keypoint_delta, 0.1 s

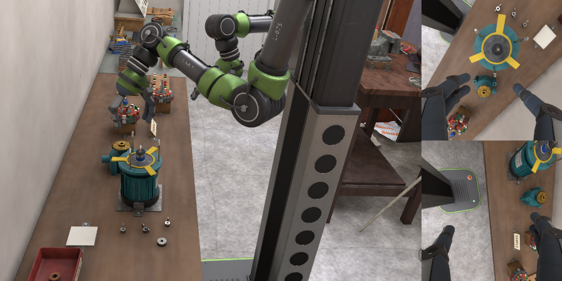R 69 566 1209, -27 95 -15, -96 -28 -9, 126, tips 0 -75 146, 12 74 147, -12 74 147. L -171 571 1051, 0 100 0, -79 0 -61, 74, tips 0 46 146, 12 -45 147, -12 -45 147. Base. Camera 1607, 5 51 86, 100 -9 0

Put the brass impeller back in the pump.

R500500501499500499499500499i500500500m500500500 L471502555497499497504499502t500500500i500500500m500500501 B500500500
